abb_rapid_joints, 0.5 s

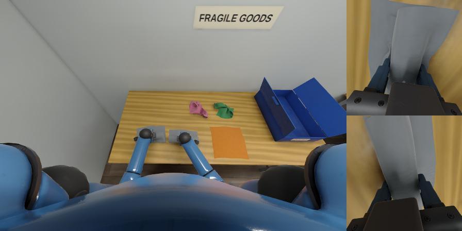R joints -29 -7 96 -11 -72 -55, 423 -76 33, 33 -3 -94, 94 -7 33, 55. L joints -10 -9 97 -5 -70 -74, 446 173 33, 32 3 -95, -94 -9 -32, 55. Torso joints 790. Base. Head 0 58. Camera 100 0 901, 53 0 -85, 0 -100 0
T_ROB_R: MoveAbsJ [-28.5,-7.4,95.8,-11.1,-72.4,-55.0], vmax, fine, tool0;
T_ROB_R: g_MoveTo 55.5;
T_ROB_L: MoveAbsJ [-9.6,-8.7,97.1,-5.0,-70.2,-73.9], vmax, fine, tool0;
T_ROB_L: g_MoveTo 55.1;
Set_torso [789.9];
Set_base [0.0,0.0,0.0];
Set_head [-0.1,57.9];

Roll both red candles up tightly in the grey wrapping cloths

T_ROB_R: MoveAbsJ [-21.3,4.0,85.6,1.3,-91.9,-64.0], vmax, fine, tool0;
T_ROB_R: g_MoveTo 47.4;
T_ROB_L: MoveAbsJ [-6.5,4.0,86.2,0.4,-92.6,-77.9], vmax, fine, tool0;
T_ROB_L: g_MoveTo 47.3;
Set_base [0.1,0.0,0.0];
